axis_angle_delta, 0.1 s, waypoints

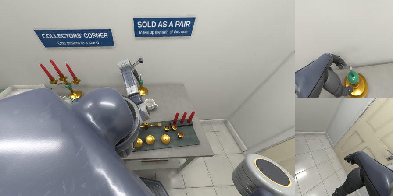R 398 -338 192, 0 0 -100, 100 0 0, 96, tips 15 -12 123, 21 106 124, 4 106 125, -13 107 122, -28 104 102. L 423 699 150, 37 -13 -92, -28 -96 2, 60, tips 15 -9 124, 24 -84 126, 7 -84 125, -10 -40 66, -21 -39 60. Base. Head 55 46. Camera 79 68 664, 39 57 -72, 82 -57 0

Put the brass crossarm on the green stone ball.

right position: 0.0 0.1 0.0; rotation: 0.69 -0.72 0.09 0.1
left position: -0.4 -0.3 0.1; gripper: 5.9; thumb: 0.0 -0.2 0.0; index: 0.0 0.2 0.0; middle: 0.0 0.2 0.0; ring: 0.0 0.0 -0.1; little: 0.1 0.1 -0.1
base: 0.0 0.0 0.0
head: -0.5 0.0
